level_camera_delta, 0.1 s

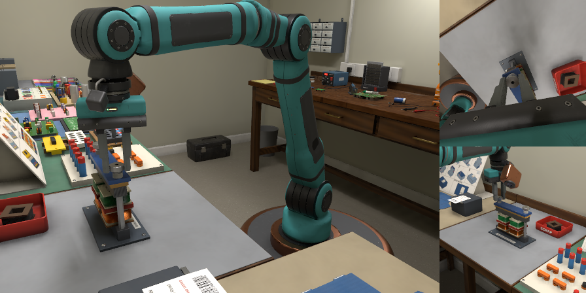R -185 233 610, 0 100 0, -96 -1 -27, 25. Base. Camera 390, 0 31 95, 100 -1 0

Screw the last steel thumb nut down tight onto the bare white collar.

R500500500500502500513 B500500500
